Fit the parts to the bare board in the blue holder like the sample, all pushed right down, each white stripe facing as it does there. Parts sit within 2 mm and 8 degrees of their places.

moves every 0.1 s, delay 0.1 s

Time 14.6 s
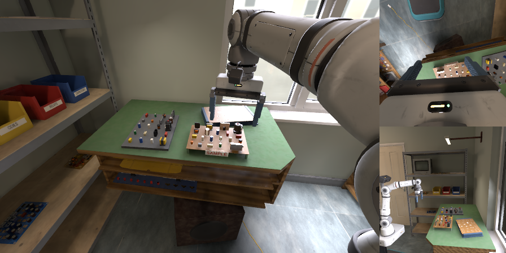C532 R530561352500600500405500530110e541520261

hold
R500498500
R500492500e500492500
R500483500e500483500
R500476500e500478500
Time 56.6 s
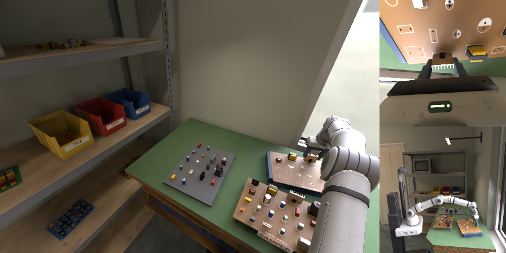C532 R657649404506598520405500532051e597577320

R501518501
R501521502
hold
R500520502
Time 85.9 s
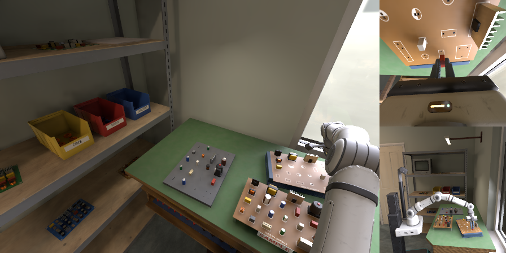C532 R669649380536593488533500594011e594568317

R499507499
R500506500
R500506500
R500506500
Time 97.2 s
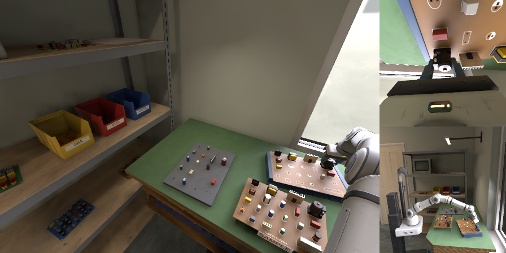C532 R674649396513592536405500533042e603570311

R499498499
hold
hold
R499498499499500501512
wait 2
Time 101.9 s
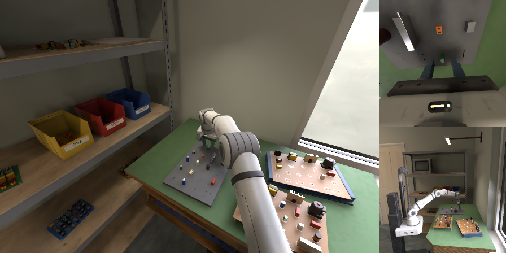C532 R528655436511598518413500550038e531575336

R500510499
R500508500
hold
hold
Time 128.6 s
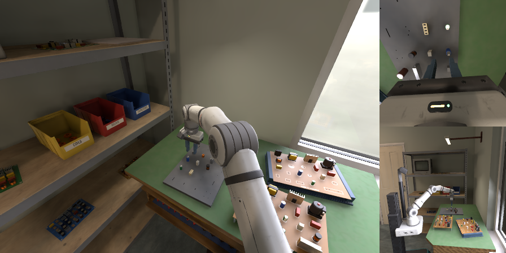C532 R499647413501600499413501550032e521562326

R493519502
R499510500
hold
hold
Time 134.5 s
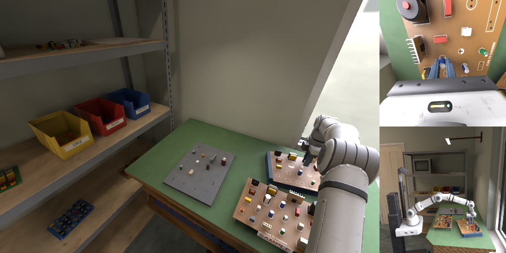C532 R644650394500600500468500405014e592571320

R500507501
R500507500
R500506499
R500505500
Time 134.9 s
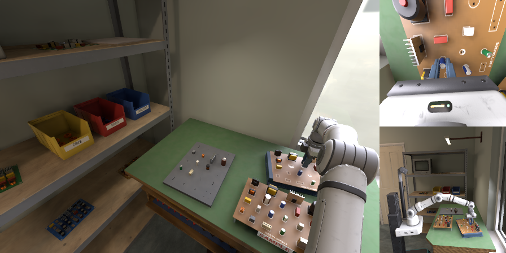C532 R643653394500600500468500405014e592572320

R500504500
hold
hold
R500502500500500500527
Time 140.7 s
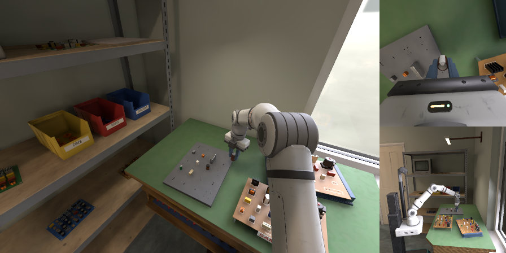C532 R558647404499600499562500422023e549550319

R536493496500539500500
R535495497500539500500
R534495497500538500500
R534495496499538500500
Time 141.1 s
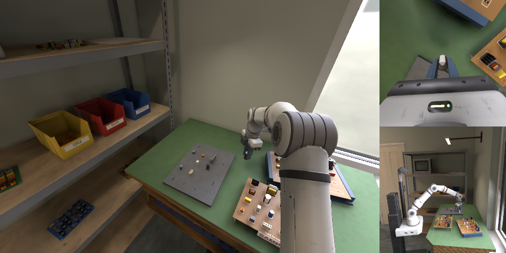C532 R573644402499600500511500401023e556550317

R533495496499538500500
R533496497500538499500
R532496497500539499500
R533495497500539500500
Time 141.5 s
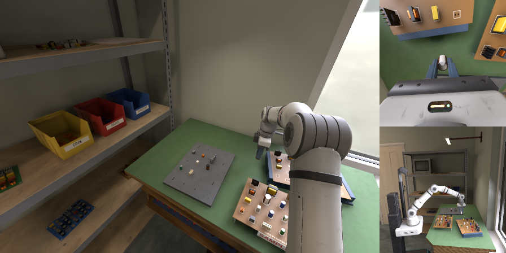C532 R587642400499600500457500410023e563550317

R533496497500538500500
R534496496500538500500
R535497496499538500500
R536499497499539500500
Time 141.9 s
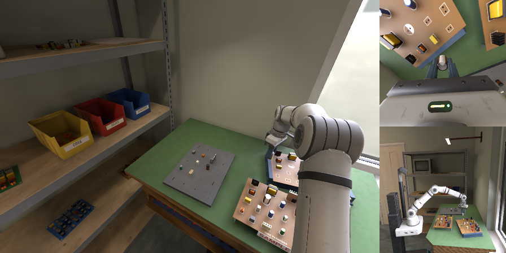C532 R603640399499600500412500453023e571553316

R538501497500539500500
R540502496500538500500
R539506495500535500500
R536512497500530499500
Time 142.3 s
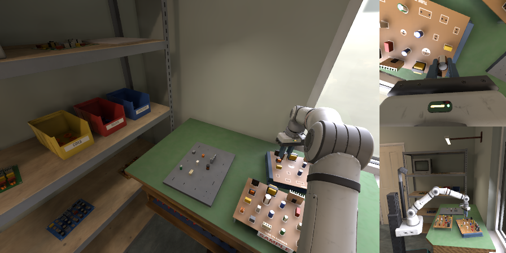C532 R618640397499600500400499501023e577557317

R527516498500521499500
R515518498500510500500
R504514499500503500500
R500507500
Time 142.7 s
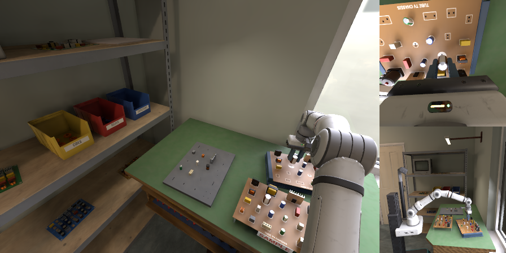C532 R629647396499600500405499532023e584563319

hold
hold
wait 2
R501502500
R501505500
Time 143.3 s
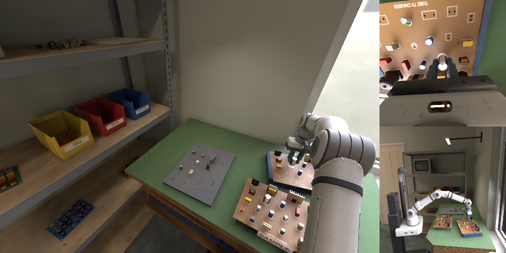C532 R629648396500600500405500532023e584563319

R501507500
R500506500
R500506500
R500506500
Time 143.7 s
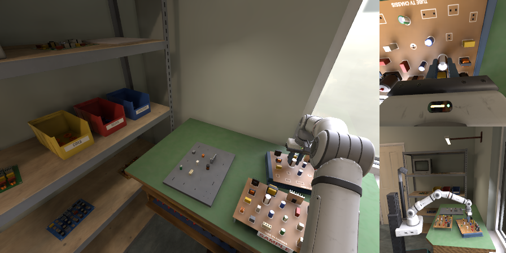C532 R629651396500600500405500532023e584564320

R500504500500501500500
hold
R500501500500500500500
hold
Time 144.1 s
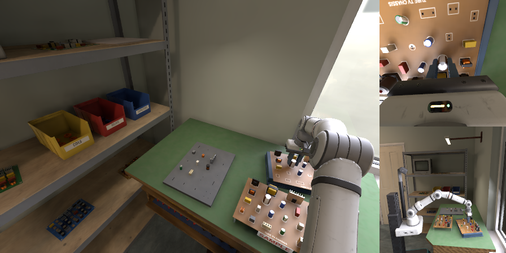C532 R629652396500600500406500533023e584564320

R500501500500500500514
hold
hold
hold
hold
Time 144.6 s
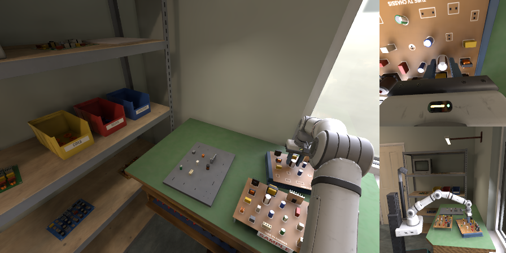C532 R629652396500600500406500533037e584565320

hold
R500498499
R500490499
R498479500
R492466501
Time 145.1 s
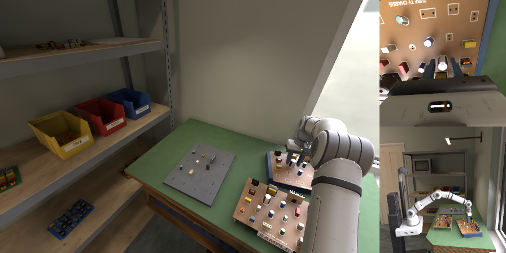C532 R629651396500600500406500533037e584564319

R482460501
R463468502500501500500
R446482503500502500500
R437493504500503500500
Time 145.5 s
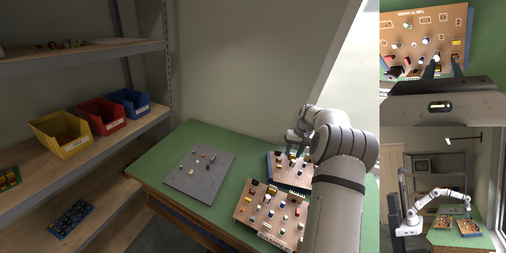C532 R618636397500600500406500534037e575554316

R436498503500503500500
R436501503499503500500
R436503504499503501500
R437505504500503501500
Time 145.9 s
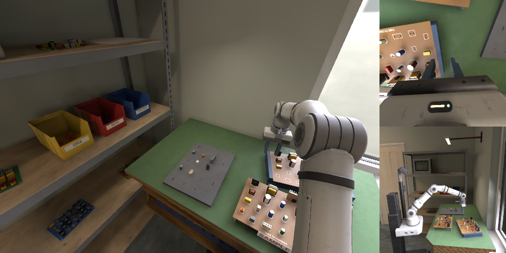C532 R591636399501600499407501538037e562548315

R437505503500503500500
R436506503500503500500
R436507504500504501500
R437507504500504501500
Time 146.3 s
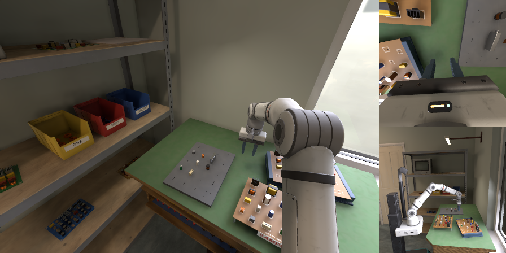C532 R568638401501600499409501542037e553546315

R437507504500503500500
R437508504500503500500
R437509504500503501500
R438510503500503501500
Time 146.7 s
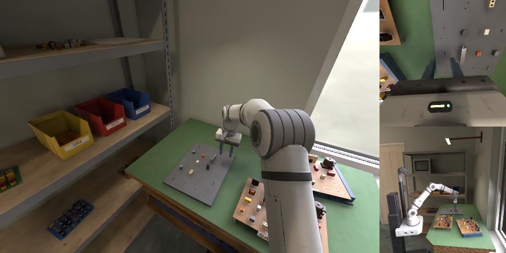C532 R541641403501600499411501546037e541547317

R440511503
R447513503500502500500
R458516503
R475517501500501501500
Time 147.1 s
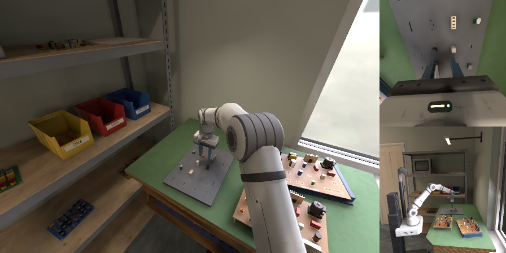C532 R514647405501600499413501550037e528553321

R489516500
R498510500
hold
R500500500
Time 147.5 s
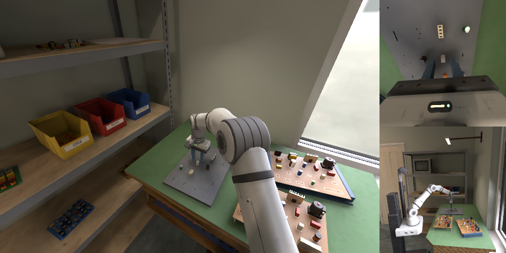C532 R510652405500600499413501550037e526555322

hold
R500501500500500500491
R500505501
R501510501
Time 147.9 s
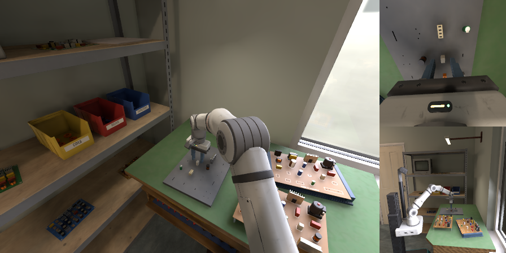C532 R510653405500600499413500550033e526555322

R501513501
R500512500
R500510500
R500508500
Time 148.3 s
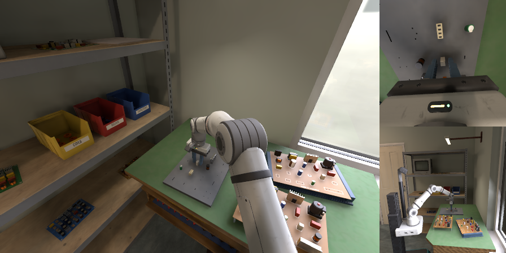C532 R510658406500600499413500550028e526558324

R500505500
hold
hold
hold
R500499500501500500472
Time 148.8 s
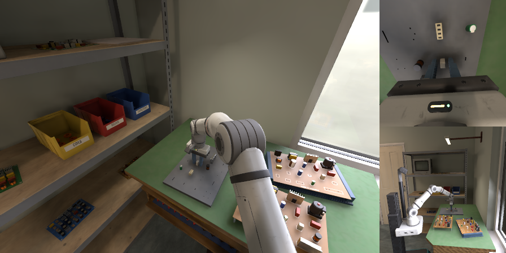C532 R510659406500600499413500550028e526558324

hold
hold
R500500500
hold
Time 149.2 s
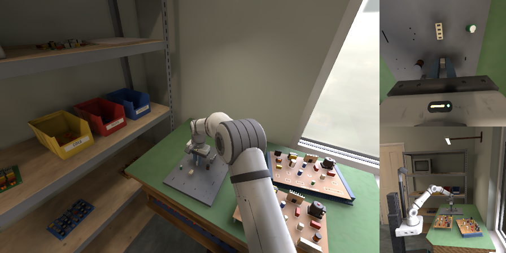C532 R510659406500600500413500550012e526558324

hold
R500495500
R500485500
R509475498500499500500
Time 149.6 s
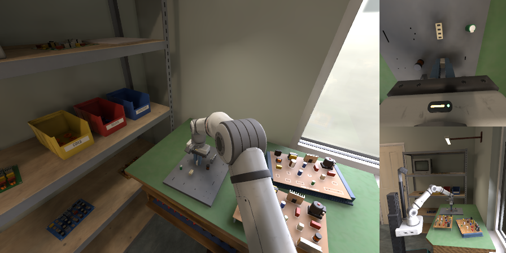C532 R510657406500600500413500550011e526557323

R524471495
R542474493499498500500
R554481491499498500500
R561488489500497500500
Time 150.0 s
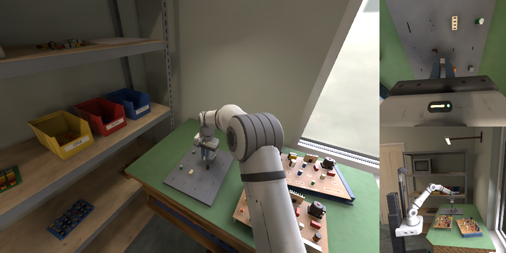C532 R522647403500600500412500548011e531551320

R563491489500497499500
R563493489500497499500
R563495489500497499500
R564495489500497500500
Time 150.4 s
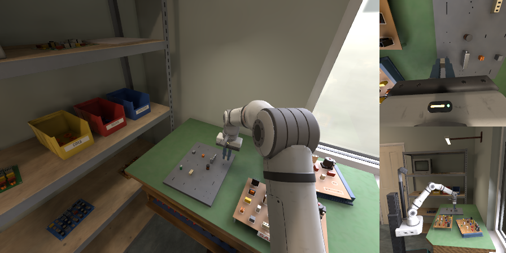C532 R552644398500600500410500544011e546545314

R564495489500496500500
R563496489500496500500
R563496489500496499500
R563497489500497499500
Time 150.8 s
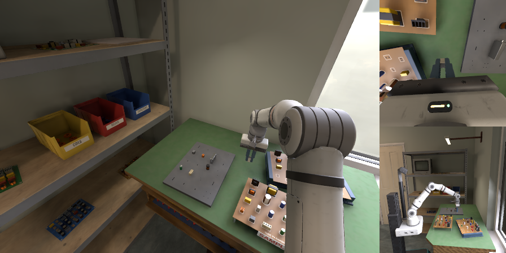C532 R575642393499600500408499539011e555544311

R563499489500497499500
R563502489500497500500
R563504489500497500500
R558508490500498499500
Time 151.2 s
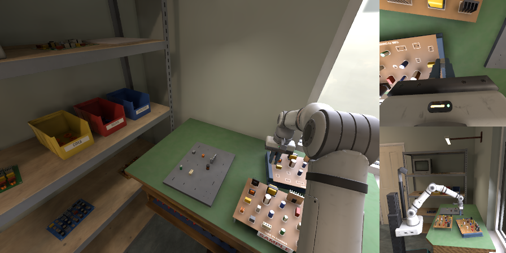C532 R605642388499600500406499535011e570546310

R548512492500498499500
R533515494
R517518497
R506514499
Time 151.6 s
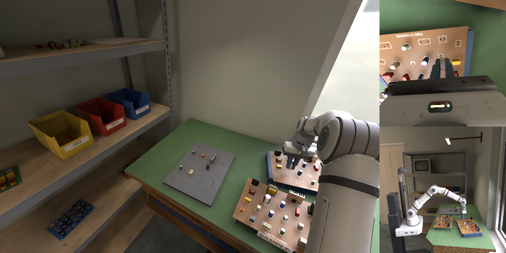C532 R620649385499600500406499533011e578551311

hold
R500501500
hold
hold
R499503500
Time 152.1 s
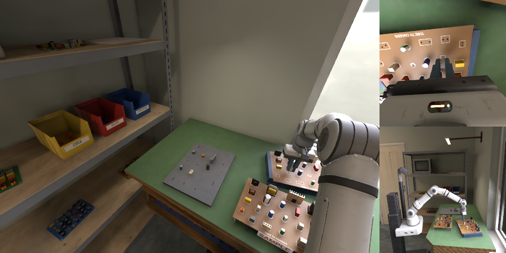C532 R620650385500600500406500533011e578552312

R499505500
R499507500
R499506500500499500500
R500506500
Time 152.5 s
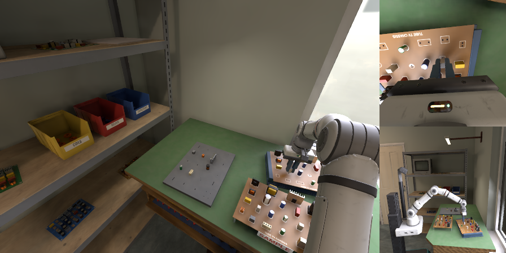C532 R620652385500600500406500533011e578552312

R500506500
R500504499
hold
hold
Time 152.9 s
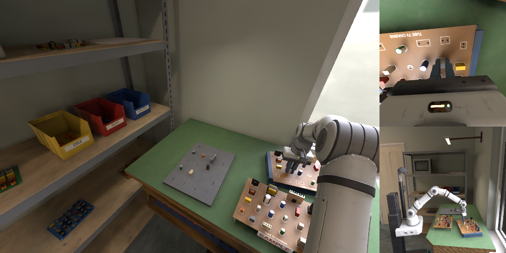C532 R620654385500600500405500532011e579553313

R500503499499500500519
hold
hold
R500499500
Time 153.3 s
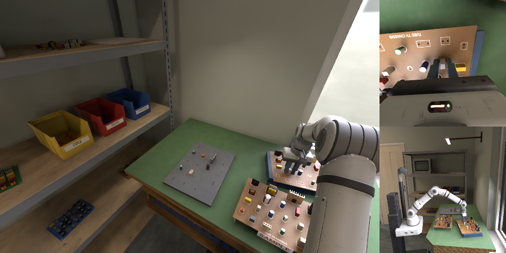C532 R620655385500600499405500532025e579553313

hold
hold
R500494500
R500485500
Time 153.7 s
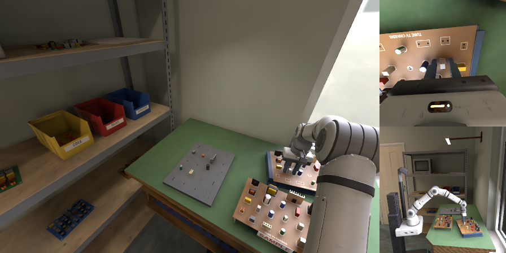C532 R620654385500600499405500532030e579553313

R495473501
R488464503500501500500
R473467508500502500500
R456479514500502500500
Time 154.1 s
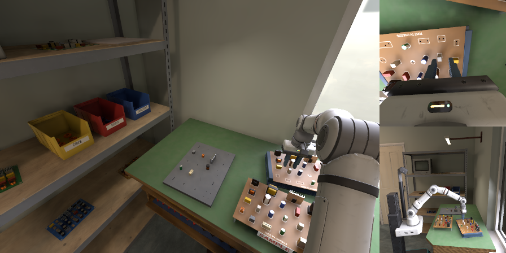C532 R615641387500600500406500533030e574548310

R443492517500503500500
R439498518500504500500
R440500518500504500500
R440502518500504501500
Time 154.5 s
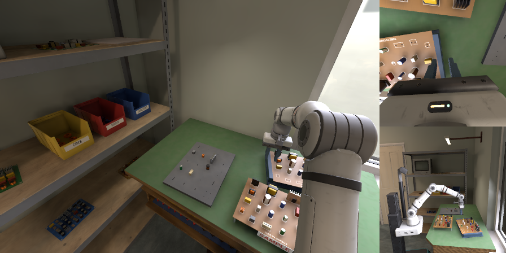C532 R590639394501600500408501538030e563546312

R440504518500504501500
R440504518501504500500
R440505519501504500500
R440505519500504501500
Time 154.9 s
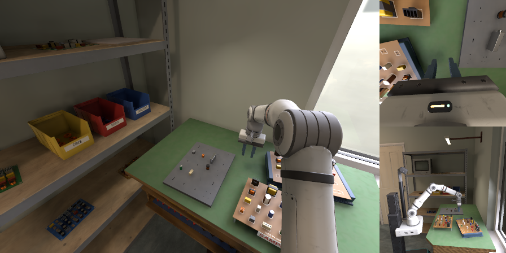C532 R568641401501600500410501543030e555547315

R441506518500504501500
R441507518500503500500
R445509516501503500500
R453511514
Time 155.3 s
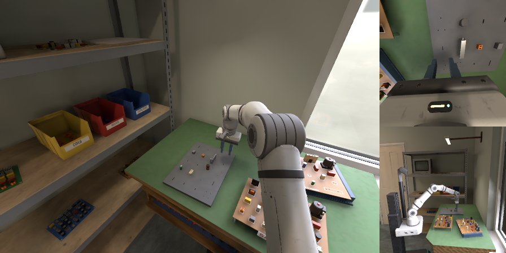C532 R543643410501600500412501548030e543552321

R468512510500502501500
R483515505
R494513502
R498506500
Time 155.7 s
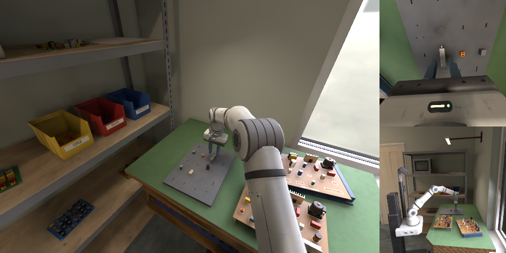C532 R532649413500600500413501550030e537558326

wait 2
R501500500
hold
R500501500
R500506499
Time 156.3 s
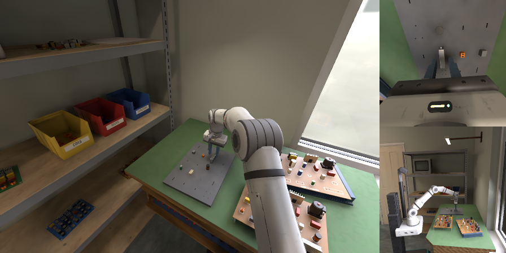C532 R531650413500600500413500550030e536559326

R500511499
R501513499
R501513500
R500511500
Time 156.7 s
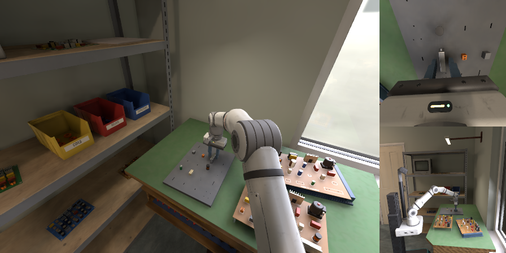C532 R532655413500600500413500550030e536560328

R500509500
hold
R500501499
hold
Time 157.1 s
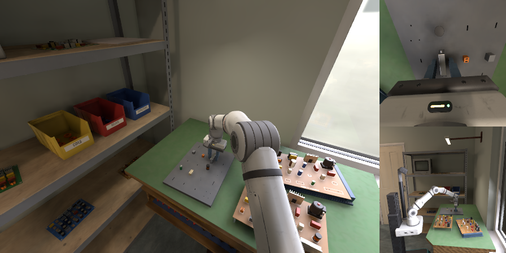C532 R532658413500600500413500550030e536561328

hold
R500500500500500500470
hold
hold
hold
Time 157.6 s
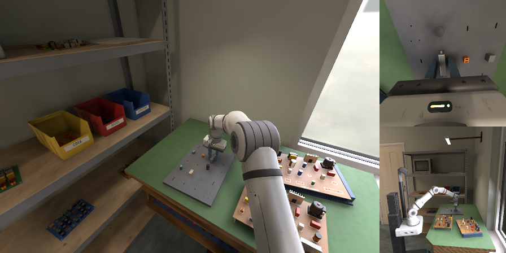C532 R532658413500600500413500550023e536561328

hold
hold
R500498500
R500490500
R503481499500499500500
